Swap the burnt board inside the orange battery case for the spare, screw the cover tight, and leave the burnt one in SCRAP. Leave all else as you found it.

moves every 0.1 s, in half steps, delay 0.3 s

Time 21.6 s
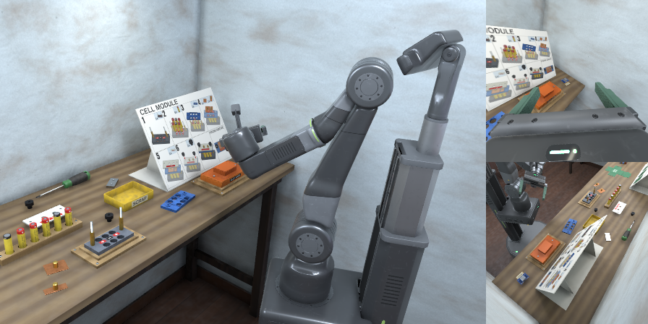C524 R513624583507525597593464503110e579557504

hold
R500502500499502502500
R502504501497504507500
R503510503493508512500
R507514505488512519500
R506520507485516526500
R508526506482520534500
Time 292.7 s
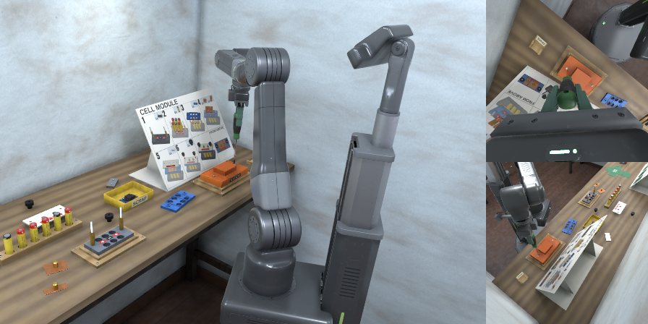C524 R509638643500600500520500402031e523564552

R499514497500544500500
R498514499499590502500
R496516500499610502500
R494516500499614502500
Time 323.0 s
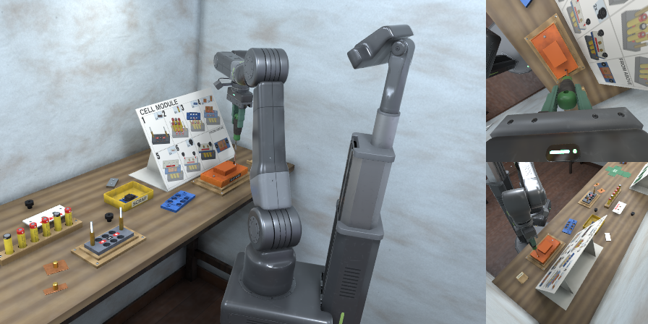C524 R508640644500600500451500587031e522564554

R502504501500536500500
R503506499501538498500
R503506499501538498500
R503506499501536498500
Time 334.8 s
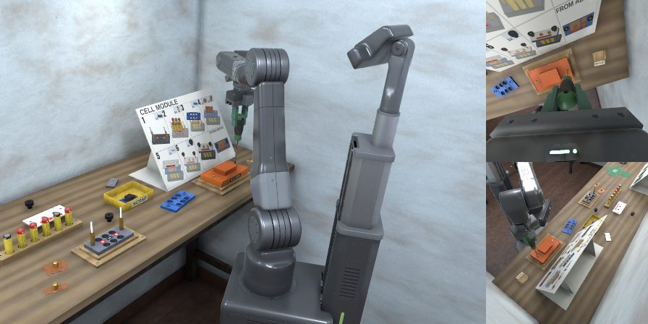C524 R509640645498600500578501563031e523564554

R502504496500498496500
R502504496500494496500
hold
hold
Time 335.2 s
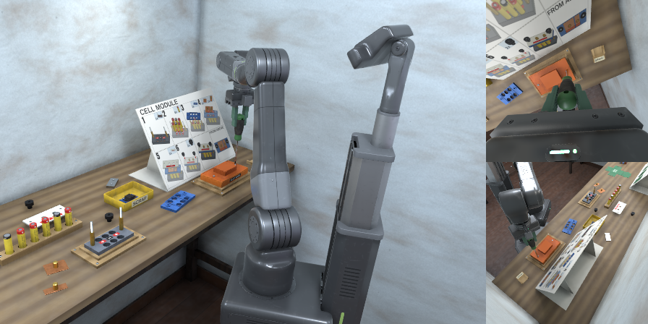C524 R509640645498600501583501556031e523564554

R503496499
R503488499499494497500
R499488497500458500500
R497492497500420500500
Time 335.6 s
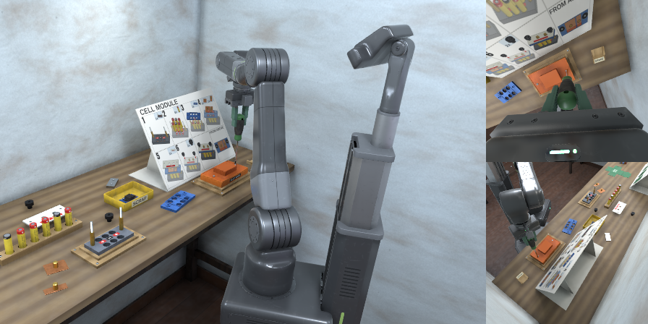C524 R509640644499600501581500558031e523564554

R494496498500404500500
R494498498500402500500
R497500497500400500500
R497500497500400500500
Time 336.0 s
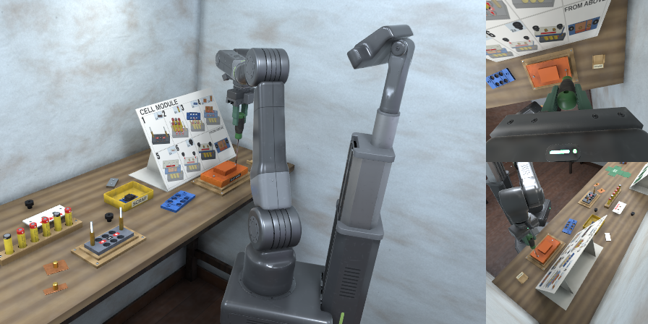C524 R509638644500600500559500581031e523564554

R497498497500400500500
R498500495500408500500
R500508496500444500500
R499514497
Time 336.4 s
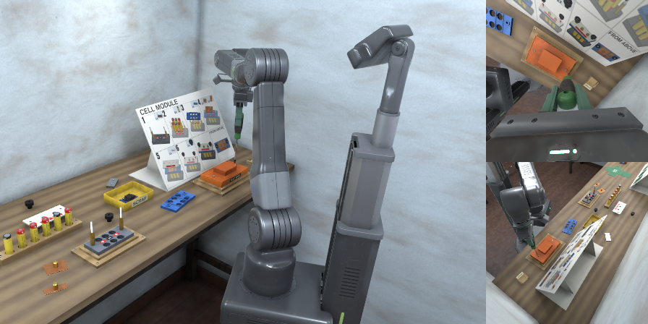C524 R508638644500600500487500599031e522564554

R501510498500504500500
R501504498500514500500
hold
hold
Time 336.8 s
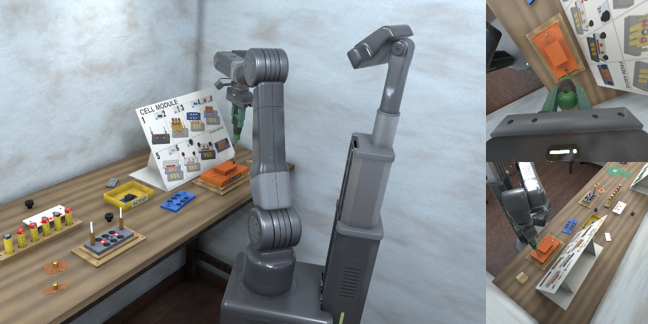C524 R508640644500600500446500584031e522564554

R501504498500518500500
R501504498500532500500
R500504500500536500500
R502504501501538498500
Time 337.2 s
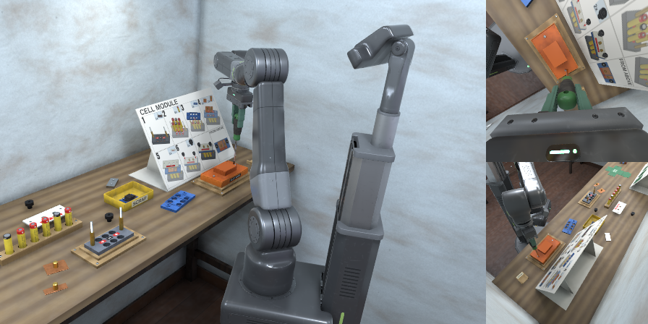C524 R508640644500600500450500587031e522564554

R502504501501538498500
R503504499501536498500
R503504499503536499500
R503504499503536499500
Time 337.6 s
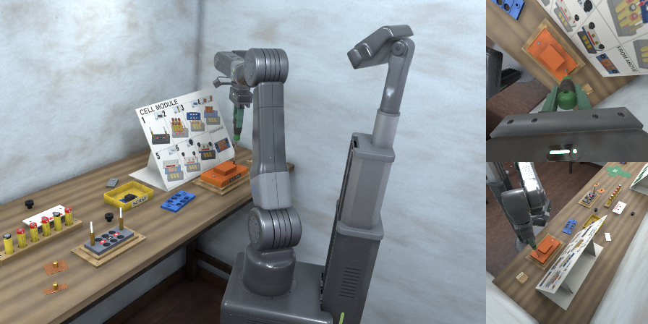C524 R508640644500600500474500597031e522565554

R504504500501538498500
R504504502501538498500
R504504500501536498500
R503504499502536496500
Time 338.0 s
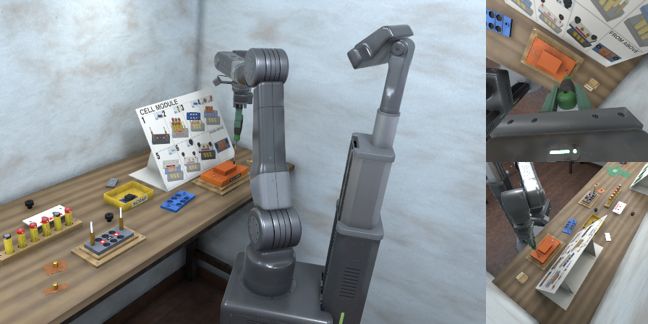C524 R508640644499600500500500600031e522564554

R503504499502538496500
R503504499502538496500
R504504500501536498500
R505504498501536498500
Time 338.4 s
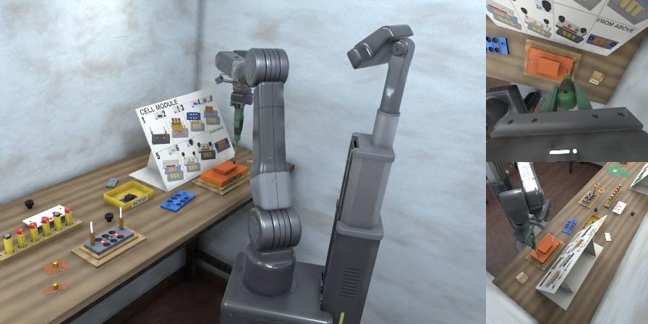C524 R508640644499600500527501596031e523565554

R505504498502538496500
R503504497500536496500
R501504498499526497500
R501504498501518498500
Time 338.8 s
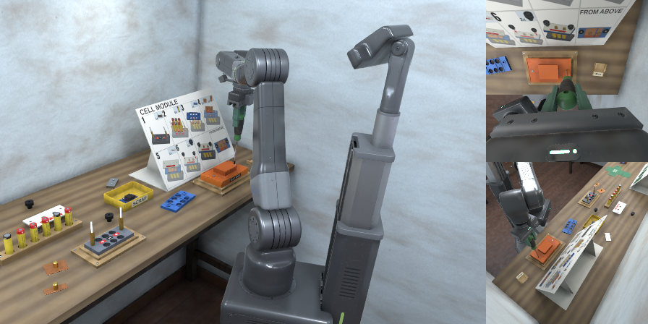C524 R509640645498600500552501585031e523564554

R503504497501514498500
R503504499499512497500
R503504499499512497500
R502504496499514497500
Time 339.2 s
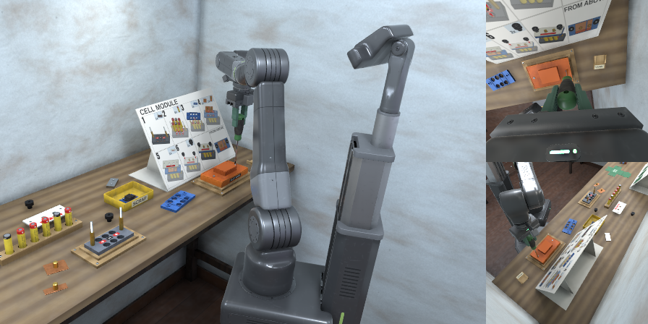C524 R509640645499600500568501573031e523564554

R502504496502524496500
R503504497499530497500
R503504497499520497500
R503504497499508497500
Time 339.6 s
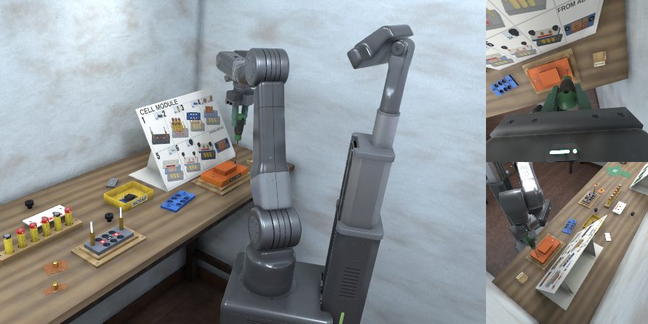C524 R509640645499600500575501566031e523564554

hold
hold
R501504498499498497500
R501504498499494497500
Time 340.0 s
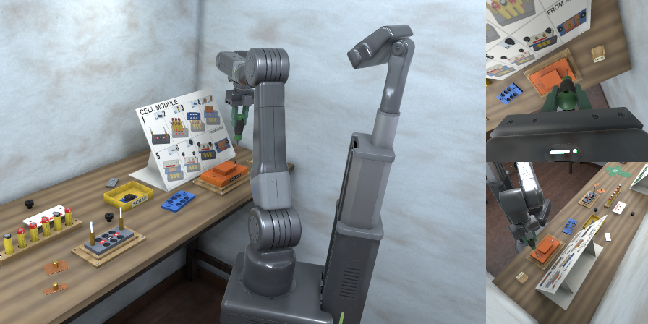C524 R509640645499600501583501555031e523564554

hold
hold
R502496496
R502488496499494497500
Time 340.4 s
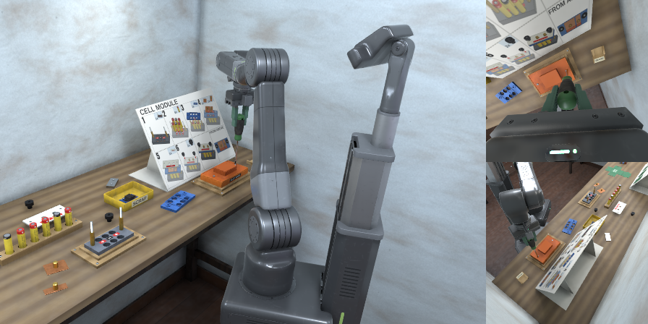C524 R509640645499600500582501558031e523564554

R499486497501458498500
R496494498500420500500
R496498498500404500500
R496498498500400500500
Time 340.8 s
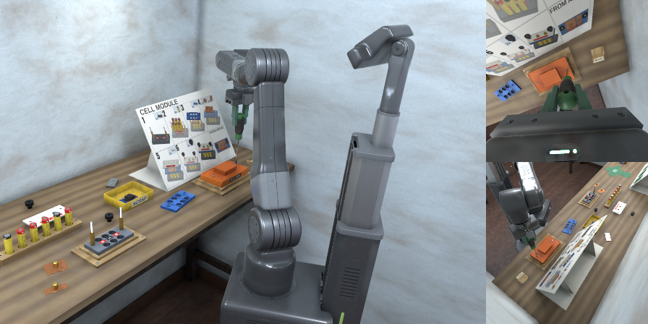C524 R509638645500600500578500563031e523564554

R495498496502400501500
R495498496500400500500
R498498495500400500500
R498500495500408500500
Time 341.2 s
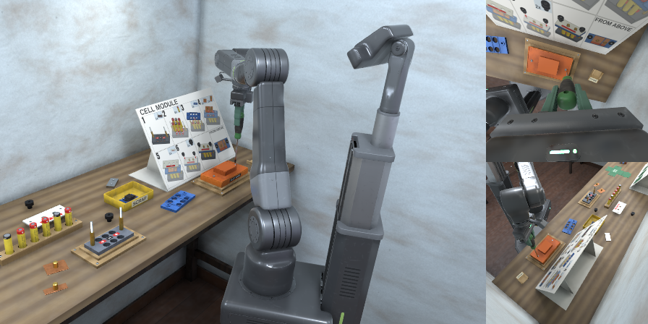C524 R508638645500600500515500599031e522564554

R500508496500444500500
R501514498
R501510498500504500500
R501504498500514500500
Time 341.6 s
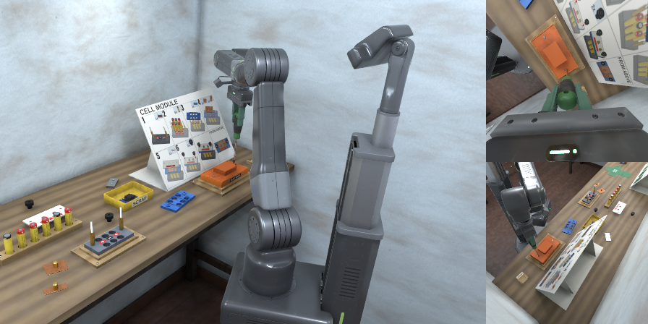C524 R508638644500600500448500586031e522564553

hold
R500504500500504500500
hold
hold
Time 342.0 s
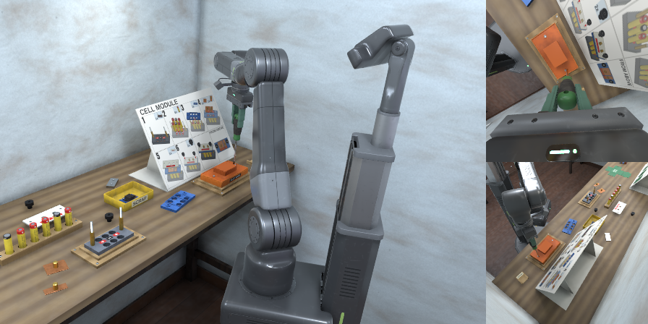C524 R508640644500600500450500587031e522564554

R501504498501516498500
R501504498501532498500
R502504501500536500500
R502504501500536500500
R503504499503538499500
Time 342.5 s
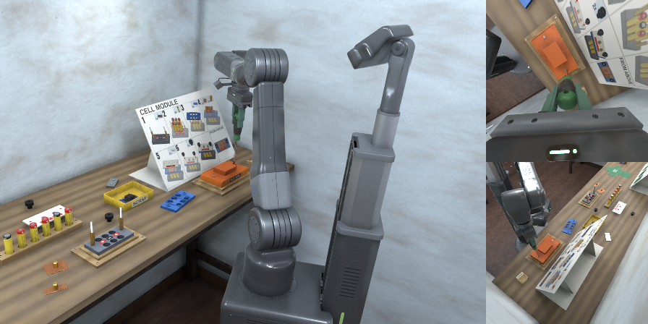C524 R508640644500600500455500589031e522564554

R501504498503538499500
R502504501501536498500
R502504501501536498500
R503504499503538499500
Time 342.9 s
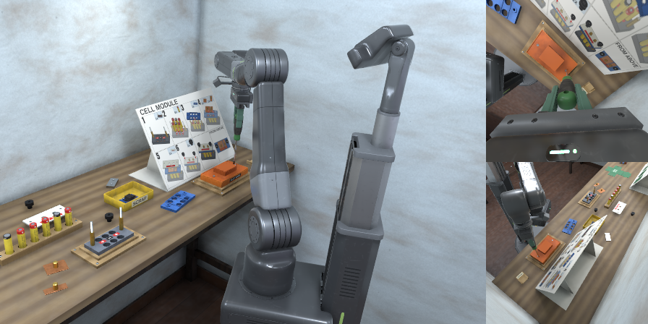C524 R508640644499600500480500598031e522565554

R503504499503538497500
R504504502502536496500
R502504501501536498500
R503504499501538498500
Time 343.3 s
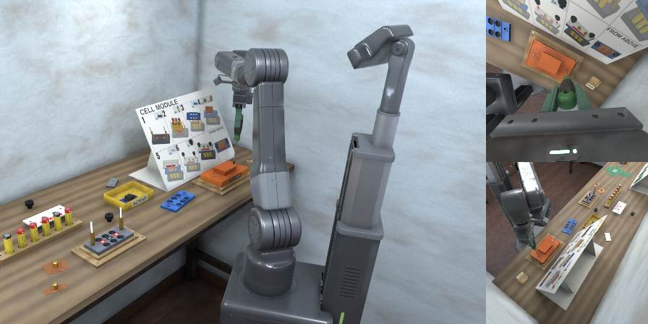C524 R508640644499600500508501600031e522565554

R503504497501538498500
R505504498501536498500
R504504500502536496500
R503504499502536496500
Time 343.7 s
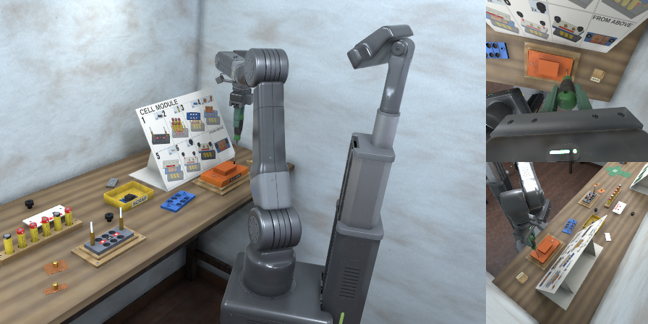C524 R508640645499600500534501594031e522565555

R502504496501536498500
R503504497501538498500
R503504497499538497500
R503504497499536497500
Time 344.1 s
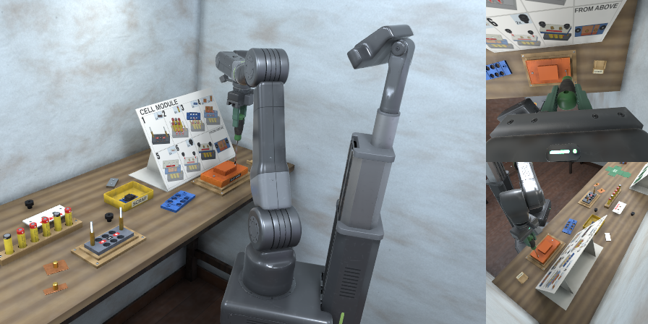C524 R509640645499600500558501581031e523565554

R503504497499534497500
R503504497499522497500
hold
hold
